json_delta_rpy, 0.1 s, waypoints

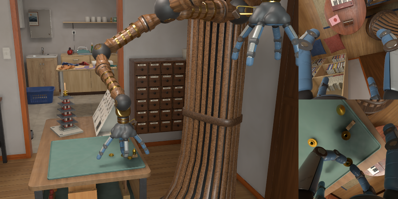R 544 -91 56, 0 0 -100, 50 86 0, 19, tips 0 -19 163, 124 0 173, 0 19 163, -129 0 171. L 473 564 607, 0 0 -100, 0 -100 0, 195, tips 0 110 179, 110 0 179, 0 -110 179, -110 0 179. Base. Camera 1467 983 721, -69 -67 -25, -70 72 1

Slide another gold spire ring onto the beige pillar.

{"right": {"position": {"x": 0.2, "y": -1.3, "z": 0.2}, "grip": 0.02, "thumb": {"thumb_x": 0.0, "thumb_y": 5.0, "thumb_z": -4.0}, "index": {"index_x": -3.5, "index_y": 0.0, "index_z": 1.8}, "middle": {"middle_x": 0.0, "middle_y": -6.6, "middle_z": -4.4}, "ring": {"ring_x": 4.5, "ring_y": 0.0, "ring_z": 2.6}}, "left": {"position": {"x": -0.4, "y": 0.0, "z": 0.3}, "rotation": {"roll": 0.1, "pitch": 0.0, "yaw": 0.0}}, "base": {"forward": -0.2, "left": 0.4, "turn_left": 0.0}}
